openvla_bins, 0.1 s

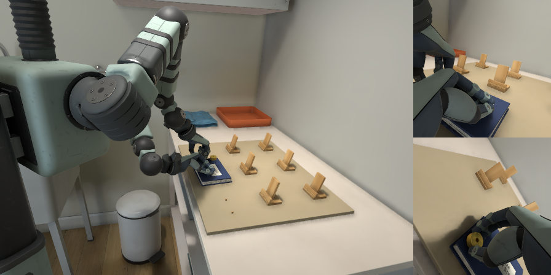R -31 77 930, -4 92 38, 88 -16 46, 15, tips 9 26 103, 21 53 105, 5 54 105, -9 36 47. L 16 110 827, 86 51 5, -29 56 -78, 0, tips 11 -34 104, 18 -40 105, 3 -41 105, -9 -39 100. Base. Camera 472, 4 -92 -38

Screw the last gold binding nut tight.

129 129 128 128 128 128 1 121 114 136 129 135 131 129 137 133 128 128 128 128 128 128 128 128 128 0 128 128 128 128 128 128 128 128 128 128 128 128 128 128 128
